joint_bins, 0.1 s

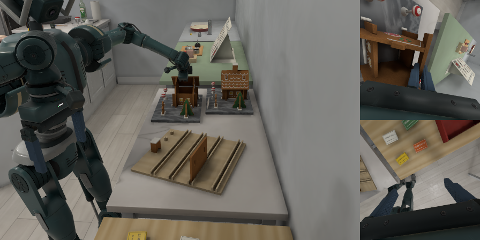R joints 122 69 -99 104 -74 107 -144, 401 -359 385, 0 0 -100, 0 -100 0, 110. L joints 90 99 -114 93 -136 79 -156, 245 730 155, -20 68 -71, -20 68 71, 7. Torso joints 479. Base. Camera 842 -761 722, -35 82 -46, 93 38 -4

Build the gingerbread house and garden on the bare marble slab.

128 128 128 128 128 128 128 255 128 128 128 128 128 128 128 50 128 128 128 128
